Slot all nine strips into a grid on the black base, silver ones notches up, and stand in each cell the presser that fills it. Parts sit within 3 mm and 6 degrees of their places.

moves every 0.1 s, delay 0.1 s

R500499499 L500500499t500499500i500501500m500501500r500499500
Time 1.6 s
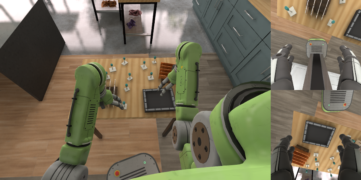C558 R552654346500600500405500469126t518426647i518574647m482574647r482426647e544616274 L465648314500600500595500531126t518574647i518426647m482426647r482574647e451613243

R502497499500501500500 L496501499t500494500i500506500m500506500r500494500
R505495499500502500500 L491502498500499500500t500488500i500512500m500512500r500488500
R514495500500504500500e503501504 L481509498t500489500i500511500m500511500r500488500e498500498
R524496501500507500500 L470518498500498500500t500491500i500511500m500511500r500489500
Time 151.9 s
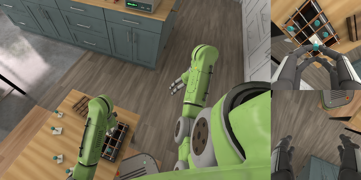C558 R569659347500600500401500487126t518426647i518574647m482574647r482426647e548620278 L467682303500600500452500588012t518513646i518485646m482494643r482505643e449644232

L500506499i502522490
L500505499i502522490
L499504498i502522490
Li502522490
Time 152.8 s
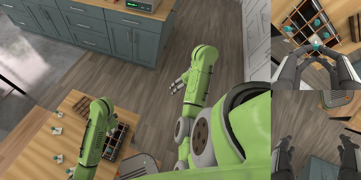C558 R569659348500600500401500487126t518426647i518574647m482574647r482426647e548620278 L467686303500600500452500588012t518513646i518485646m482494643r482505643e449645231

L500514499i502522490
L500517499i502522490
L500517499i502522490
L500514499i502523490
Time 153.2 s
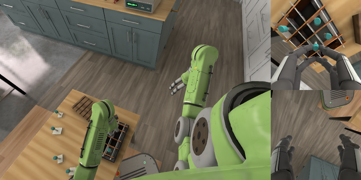C558 R569659348500600500401500487126t518426647i518574647m482574647r482426647e548620278 L467693303500600500452500588012t518513646i518485646m482494643r482505643e449646230

L499509499t500492497i501512496m500506497r500493497
L499505499t500499500i500501500m500501500r500499500
Lt500501500i500499500m500499500r500501500
L500501498t500502500i500499500m500499500r500502500
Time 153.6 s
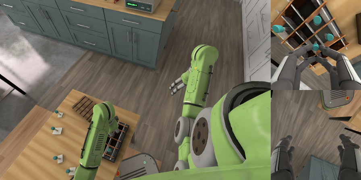C558 R569659348500600500401500487126t518426647i518574647m482574647r482426647e548620278 L467695303500600500452500588015t518515647i518483647m482493644r482507644e449647230

Lt500502500i500498500m500498500r500502500
Lt500502500i500498500m500498500r500502500
Lt500503500i500497500m500497500r500503500
Lt500502500i500499500m500495501r500506501
Lm500493502r500508502
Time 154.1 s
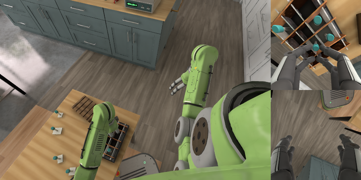C558 R569659348500600500401500487126t518426647i518574647m482574647r482426647e548620278 L467695303500600500452500588021t518518647i518481647m482490644r482509644e449647229

L499497499t500501500m500493502r500507502
L499492499r500505502
L495487501t500502500i500499500m500495501r500505501
L487483504
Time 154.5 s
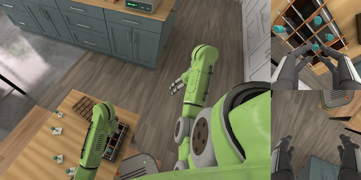C558 R569659348500600500401500487126t518426647i518574647m482574647r482426647e548620278 L466693303500600500452500588022t518519647i518481647m482482646r482518647e449646230

L474483508500501500500
L459487514
L447492518
L441495519
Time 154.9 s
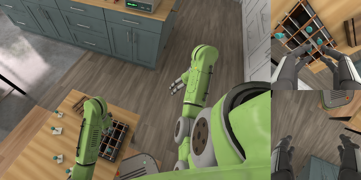C558 R569659348500600500401500487126t518426647i518574647m482574647r482426647e548620278 L451687309501600500452500588024t518520647i518480647m482480646r482520647e448645235

L440497520
L439498520
L439498520
L439498520
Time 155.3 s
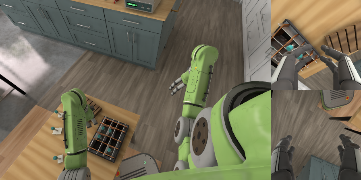C558 R569659347500600500401500487126t518426647i518574647m482574647r482426647e548620278 L427687317501600500452501588024t518520647i518480647m482480646r482520647e444643245

L440499520
L440500520500501501500
L441501520
L443502519
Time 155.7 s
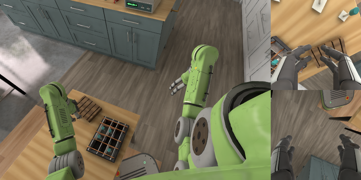C558 R570659347500600500401500487126t518426647i518574647m482574647r482426647e548620278 L406687325501600499453501588024t518520647i518480647m482480646r482520647e434638258

L450503517
L457503514
L464503512
L472504509
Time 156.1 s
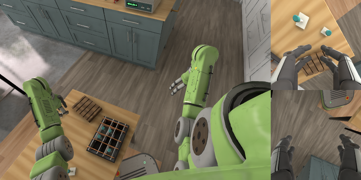C558 R570659347500600500401500487126t518426647i518574647m482574647r482426647e548620277 L385688332501600499453502588024t518520647i518480647m482480646r482520647e424632267

L481504507
L489505504
L494503502501500501500
hold
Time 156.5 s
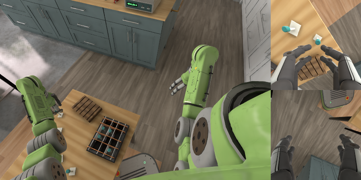C558 R570659347500600500401500487126t518426647i518574647m482574647r482426647e548620277 L379691334501600499453501588024t518520647i518480647m482480646r482520647e421630270

hold
L501500499
hold
L499501499
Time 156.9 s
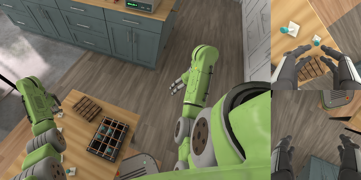C558 R570659347500600500401500487126t518426647i518574647m482574647r482426647e548620277 L379691335500600500453500588024t518520647i518480647m482480646r482520647e421630270

L497505500500499500500
L496509500500498500500
L498511499
L500510499
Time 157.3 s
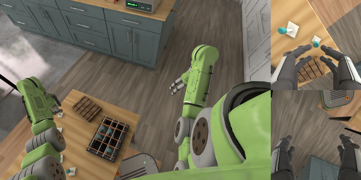C558 R570659347500600500401500487126t518426647i518574647m482574647r482426647e548620277 L377694335500600500452501588024t518520647i518480647m482480646r482520647e420630271

L501509499
L500507499t500495500i500506500m500504500r500495500
L500504499
Lt500495500i500506500m500505500r500495500
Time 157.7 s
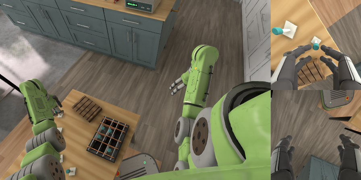C558 R570659347500600500401500487126t518426647i518574647m482574647r482426647e548620277 L377697335500600500452501588019t518518647i518482647m482482646r482518647e420630271

Lt500495500i500505499m500505500r500495500
Lt501500500i500501499m500505500r500496500
Lt500491496i500515494m500511495r500488495
Lt500482491i500527486m500522488r500477487
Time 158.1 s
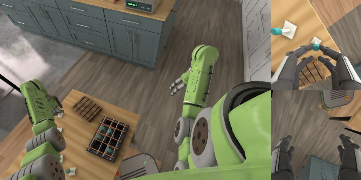C558 R570659347500600500401500487126t518426647i518574647m482574647r482426647e548620277 L377697335500600500452500588015t518516647i518484647m482488646r482513647e420630271

Lt500478488i500532482m500525485r500474484
Lt500479490i500530484m500519490r500481489
L501499499t500478490i500532483m500520489r500479489
Lt500483493i500526488m500514493r500485493
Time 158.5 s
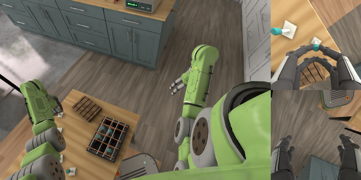C558 R570659347500600500401500487126t518426647i518574647m482574647r482426647e548620277 L378697335500600500452500588011t518514646i518486646m482494642r482505643e420630270

Lt500489496i500517493m500506498r500493498
Lt500490496i500516494m500505498r500495498
Lt500490496i500515494m500504498r500495498
Lt500491496i500514495m500503499r500496498
L500494499
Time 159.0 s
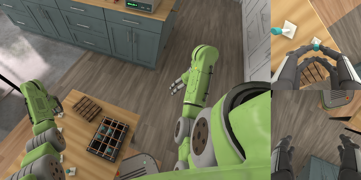C558 R570659347500600500401500487126t518426647i518574647m482574647r482426647e548620277 L378697335500600500452500588013t518514647i518486647m482493643r482506644e420630270

L500487499i500513495r500497499
L500474499t500491497
L502464499
L507461498500497500500t500490496i500515494m500504498r500495497
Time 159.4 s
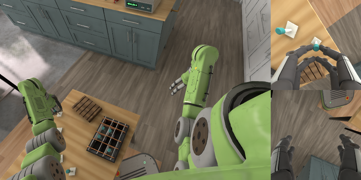C558 R570659347500600500401500487126t518426647i518574647m482574647r482426647e548620277 L378690335500600500452500588013t518515647i518486647m482493644r482506644e420630270

L516466496500494500500t500489495i500517493m500506497r500493496
L532474493500487500500t500487495i500518492m500508496r500492496
L547481490500481499500t500486494i501521491m500510495r500490495
L558487487499477499500t500484493i501523489m500513494r500488494
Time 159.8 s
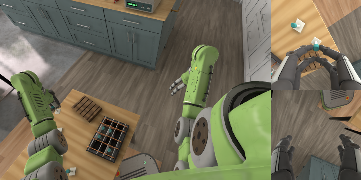C558 R570659347500600500401500487126t518426647i518574647m482574647r482426647e548620277 L389677332499600501438499578012t518514646i518486647m482494643r482505643e427632266

L563490486499475499500t500483492i501525488m500514493r500486492
L565492486499474499500
L564494487499474499500i501525488r500486493
L564496487499474499500i501525488
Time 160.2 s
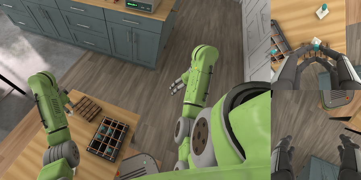C558 R570659347500600500401500487126t518426647i518574647m482574647r482426647e548620278 L411674328499600501417499556012t518514646i518486647m482494643r482505643e438637257

L564498486499474499500
L564499486499474499500
L563500486500474499500
L558501487500476499500
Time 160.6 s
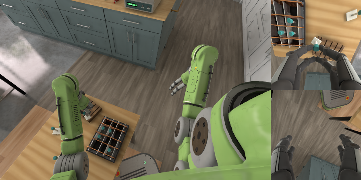C558 R570659347500600500401500487126t518426647i518574647m482574647r482426647e548620278 L437673322499600500403499523012t518514646i518486647m482494643r482505643e446639250

L553502488500478499500
L545503490499482498500
L539504491499485498500
L531504492500487499500
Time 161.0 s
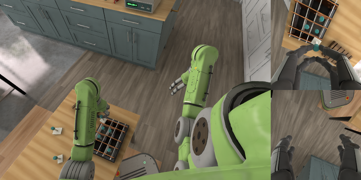C558 R569659347500600500401500487126t518426647i518574647m482574647r482426647e548620278 L459674318499600500400499492012t518514646i518486647m482494643r482505643e450639246

L523505494500490499500
L513506496500494499500
L506507498t500486494i501522490m500510495r500489495
Lt500491496i501515494m500504498r500496498
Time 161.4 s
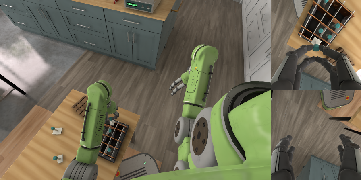C558 R569659347500600500401500487126t518426647i518574647m482574647r482426647e548620278 L465676316500600500402500482012t518514646i518486647m482494643r482505643e452642245

Lt500493497i501512496m500501500r500499500e498485493
Lt500492497i501512496r500498499
Li501513495m500503499r500497499e498484493
Li501513495e498484493
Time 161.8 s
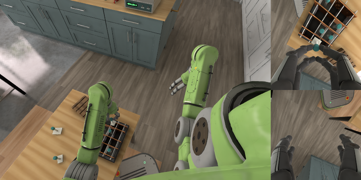C558 R569659347500600500401500487126t518426647i518574647m482574647r482426647e548620278 L466677316500600500402500482013t518515646i518486647m482493644r482506644e452642245

Li501513495e498484493
L499500498i501513495
Li501513495
Li501513495
Li501513495
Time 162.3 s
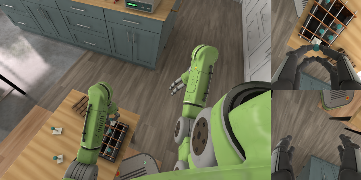C558 R569659347500600500401500487126t518426647i518574647m482574647r482426647e548620278 L466677316500600500402500482013t518515647i518486647m482493644r482506644e452642245

Li501513495m500503499
Li501512495
L500501499i502512495
L502503498500501500500i502512495
L503505498i502512496
L502508498i502512496
L501510499i502512496
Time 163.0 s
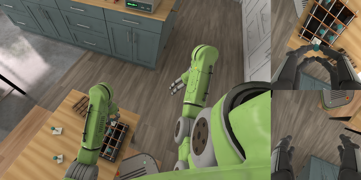C558 R569659347500600500401500487126t518426647i518574647m482574647r482426647e548620278 L466679316500600500401500483013t518515647i518486647m482493644r482506644e452643245

L500511498i502512495
L500509499i502512495r500497499
L500508499i502512495
L499507499i502512496
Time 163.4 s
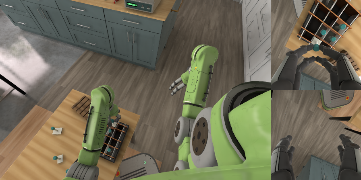C558 R569659347500600500401500487126t518426647i518574647m482574647r482426647e548620278 L467683316500600500401500483013t518515647i518486647m482493644r482506644e452645244

L499506498i502512496m500502499
L499503499501500500500i502512496
Li502512495r500498499
L500500499t500492497i502512495
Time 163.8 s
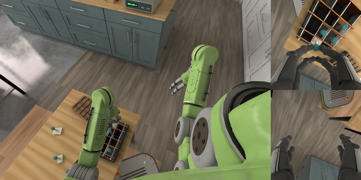C558 R569659347500600500401500487126t518426647i518574647m482574647r482426647e548620278 L466685315500600500401500483013t518515647i518486647m482493644r482506644e451645243

Li502512495
Li502512496
Li502512496
L499504499i502512496
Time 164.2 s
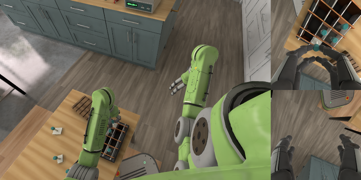C558 R569659347500600500401500487126t518426647i518574647m482574647r482426647e548620278 L467686315500600500401500483013t518515647i518486647m482493644r482506644e451646243

L499510499i502512495
L499516499i502512495
L500518499i502512495
L500517499t500491497i502512495m500503499r500497499
